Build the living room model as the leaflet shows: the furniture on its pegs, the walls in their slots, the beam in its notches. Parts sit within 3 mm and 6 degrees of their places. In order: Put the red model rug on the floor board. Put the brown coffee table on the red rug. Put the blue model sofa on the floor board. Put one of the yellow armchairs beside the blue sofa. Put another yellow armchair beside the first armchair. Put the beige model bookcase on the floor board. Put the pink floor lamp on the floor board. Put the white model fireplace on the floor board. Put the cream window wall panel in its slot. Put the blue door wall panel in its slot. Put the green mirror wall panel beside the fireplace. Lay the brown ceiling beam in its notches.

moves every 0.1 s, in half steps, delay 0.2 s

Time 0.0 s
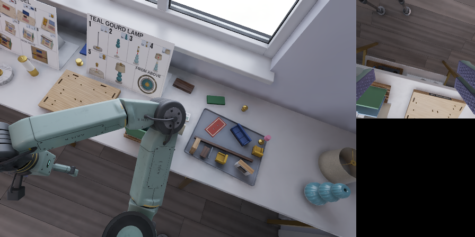C563 R424659275500600500400500507120e503626310

hold
B502503496
B508509487
B517518474
B525526462
B530532453
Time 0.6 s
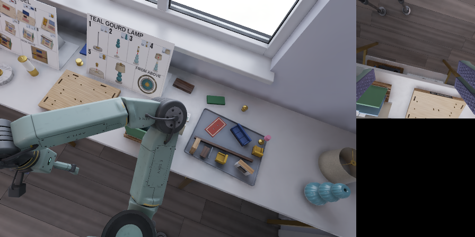C563 R425659280500600501401500510120e504626313

B534536447
B534536447
B532534449
B527529457
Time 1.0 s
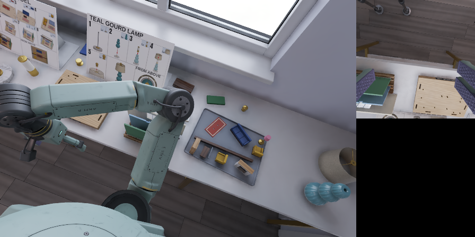C563 R427659302500600500403500524120e511626323

B521523466
B513514479
hold
hold
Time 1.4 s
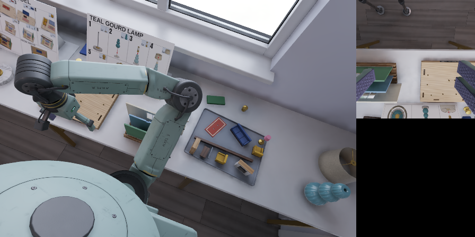C563 R431659318500600500406500534120e516626329

hold
hold
hold
hold
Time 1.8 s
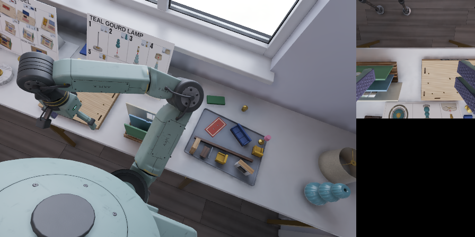C563 R431659317500600500406500534120e516626329

R509490505
R521482511500500500460
R548484524500502500460
R574490535500504500460
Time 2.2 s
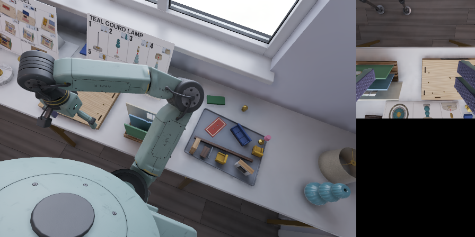C563 R433657318500600500406500534120e518626328

R594496543500508500460e582526457
R601498546500510500464e592514434
R604498544500510498500e588500418
R608498543500510498500e581496409
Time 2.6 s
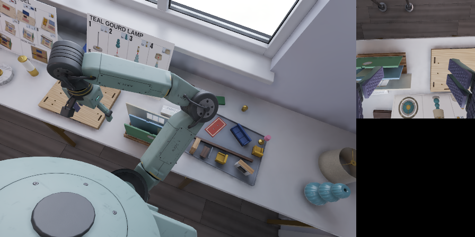C563 R451656326500600500408500539091e533632320

R608498541500510498500e571500412
R608498539500512500500e560504414
R607500535500512500500e551500413
R609500533502514498500e543492408
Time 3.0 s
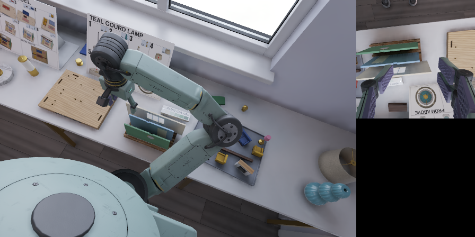C563 R473655335499600500411500545073e549632302

R611500531502514498500e534494417
R613500529500514498500e526490418
R612500527500512498500e522500434
R612500523500512498500e515496437
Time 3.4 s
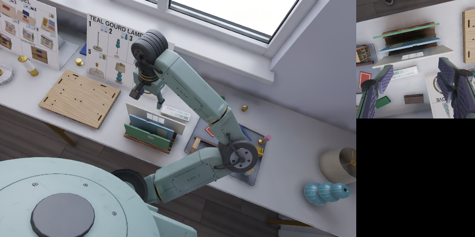C563 R496656341499600500416499554073e556632285

R612500521500512498500e511492441
R613500519500514498500e510500453
R613500517502514498500e510510467
R611502515500512498500e506502466
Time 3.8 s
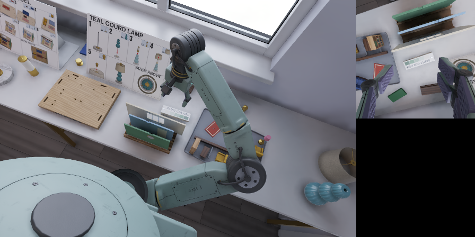C563 R520655345499600500421500561073e559631273

R609506511500512498500e500490466
R606512508500510498500e501498472
R596524507502508498500e508514481
R590534507500508498500
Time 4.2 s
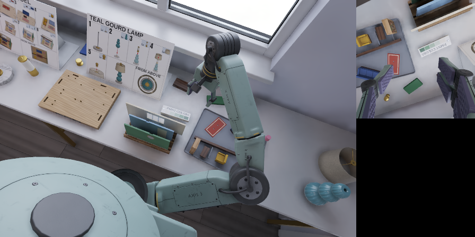C563 R545657348499600500427500568073e560632267

R578546503500508498500
R572556502500506498500e508518481
R564566502500504498500e505510476
R556574501500504498500e506518481
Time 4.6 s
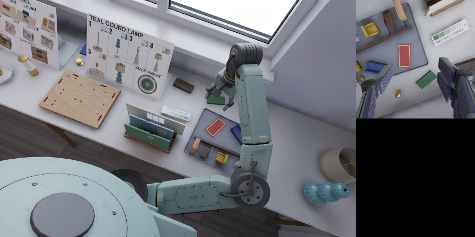C563 R559666348499600500430500571073e563637264

R546586499e514540484
R540596501502504500500e516548484
R532604500
R526610499
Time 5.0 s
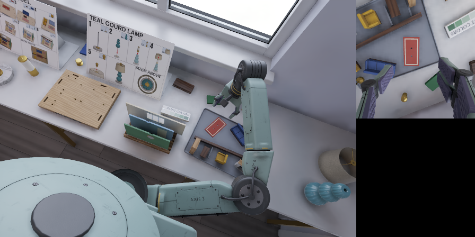C563 R570683348499600500432500573073e565643261

R516612498
R510606499
R504586498
R502560500
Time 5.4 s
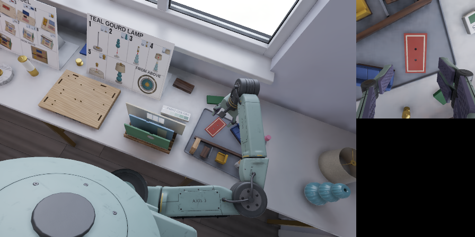C563 R574706348499600500432500573073e568654258

R500530500
R500512500
hold
R500500500
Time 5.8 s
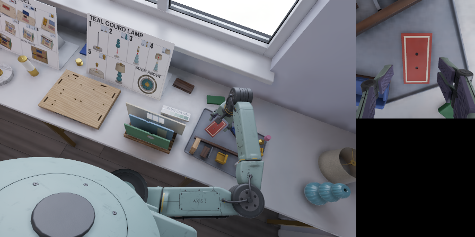C563 R574714348500600500432500573073e568658258

R500504500
R498528502
R496550502498498498500
R496544502
R498522500
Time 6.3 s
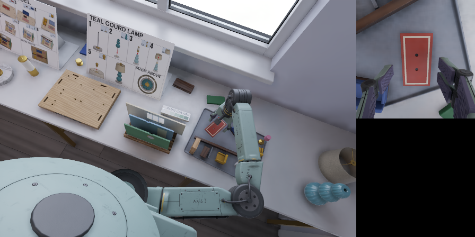C563 R574719348500600500432500573073e568661258

R500510500
R500510500
hold
R500502500
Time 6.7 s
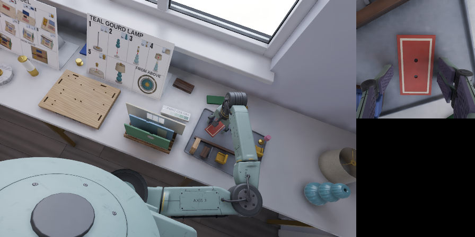C563 R574723348501600499431501573073e569662258

R500500500502500500476
hold
hold
hold
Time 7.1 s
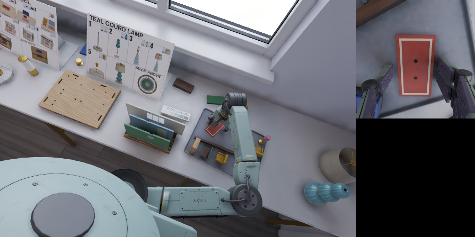C563 R574723348500600500431500573065e569663258

hold
hold
hold
hold
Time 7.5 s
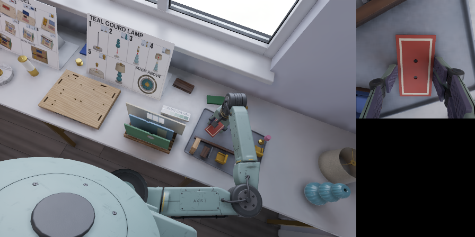C563 R574723348500600500431500573057e569663258

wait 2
R500474500
R498448500
R490420501
R480406502
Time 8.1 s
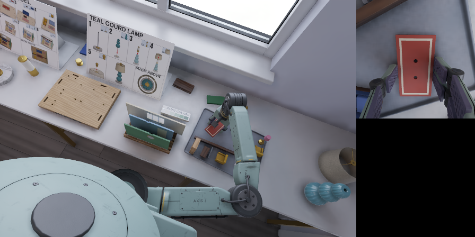C563 R574720348501600500431500573057e568660258

R465400504498502502500
R453406507498506502500
R436420511498508500500
R422432511500510500500
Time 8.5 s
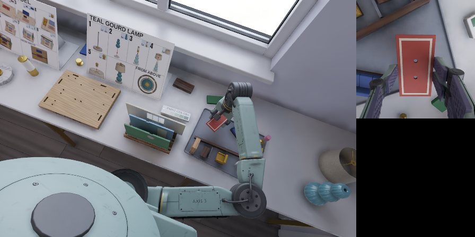C563 R567698349500600500433500574057e567650259

R408448513500512502500
R398458514500516502500
R391474515498518502500
R385482515500520502500
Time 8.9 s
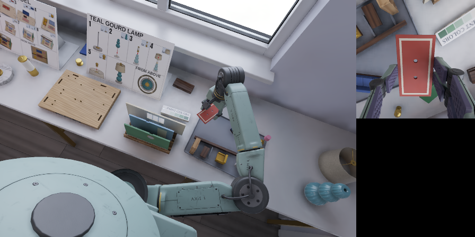C563 R551688351501600500438500579057e564642264

R385492515500522502500
R383498516500524500500
R383500516500524502500e483484558
R381500516500524502500e484498569
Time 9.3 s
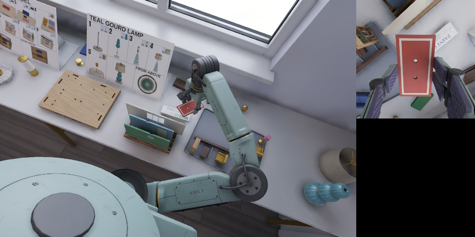C563 R525684355501600500453501588057e561635273

R383500516500526502500e481500572
R381502516500526500500e476508584
R383502516500526500500e468500583
R381502516500526502500e462504586
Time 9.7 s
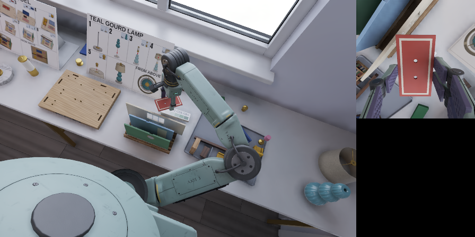C563 R504684358501600499468501595057e556634289

R381498516502528502500e455504587
R385500515502526502500e448500582
R383500516500528500500e439506589
R383500516500526500500e431504587
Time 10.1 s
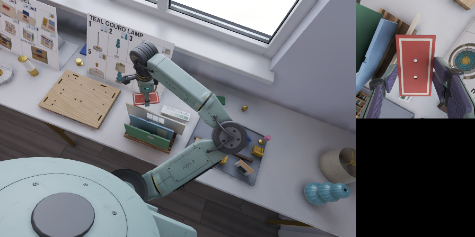C563 R479684361500600500486500599057e547634307

R381500516500526502500e424498580
R383500516502524502500e421506575
R383502516502524500500e415508573
R385504515500524500500
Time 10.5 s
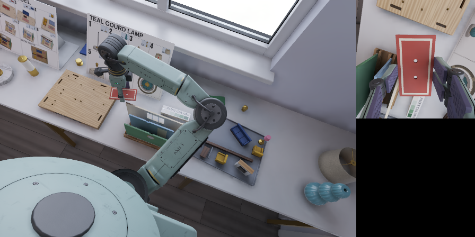C563 R451684365500600499507501600057e531635324

R384506514502522502500
R383512516502520502500
R387524517502518500500
R393534516502516500500
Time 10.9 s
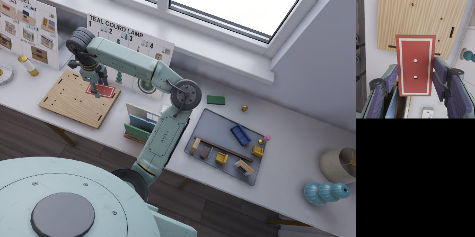C563 R430685367500600499521501598057e511634336

R406546513502514502500
R422558511502510502500
R443574509
R461584507502502502500
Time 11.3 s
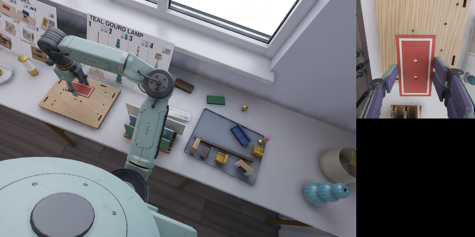C563 R409693370501600499532500595057e493637342

R479580504
R494564503
R500538502
R502518500500500500500
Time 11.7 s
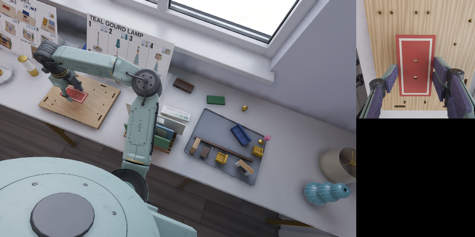C563 R402709371500600500534500594057e488645346

R502508500
hold
hold
hold
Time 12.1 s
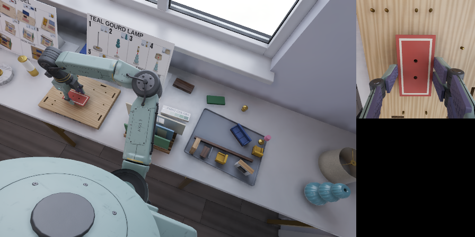C563 R402713371500600500533500594057e488646346

R504502498
R507504495
R505506495
R502506498
R500508500
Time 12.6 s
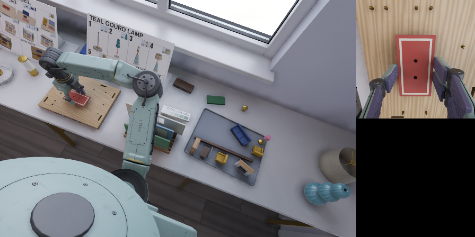C563 R403714371500600500534500594057e489646346

R500510500
R500512500
R500514500
R500514500
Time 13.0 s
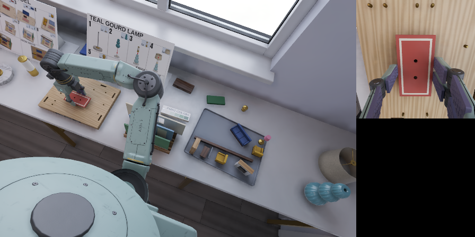C563 R403716371500600500534500594057e489647346

R502516500
R502510500
hold
hold
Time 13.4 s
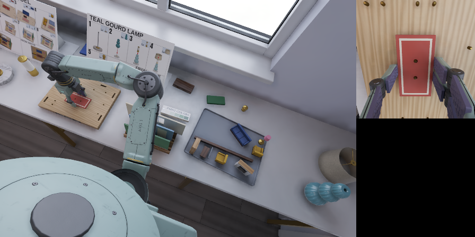C563 R403718371500600500533500594057e489648346

R500502500500500500510
hold
hold
hold
